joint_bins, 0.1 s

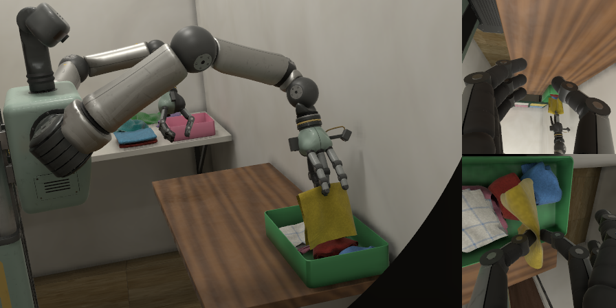R joints 125 11 -147 71 -76 33 -134, 641 -313 178, -1 -39 -92, -4 -92 39, 0, tips 0 -12 145, 23 78 145, 0 6 146, -23 77 145. L joints 136 76 -129 94 -84 44 -71, 460 403 190, 0 -58 -82, 100 0 0, 33, tips 0 27 145, 23 -24 147, 0 -25 147, -23 -24 147. Torso joints 647. Base. Camera 53 -1603 686, 27 92 -27, 95 -30 -9

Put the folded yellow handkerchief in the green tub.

128 130 128 130 129 126 129 0 128 128 128 128 128 128 128 128 128 128 128 128 128 128 128 128 128 128 128 68 128 128 128 128 128 128 128 128 128 128 128 128 128 128 128 128
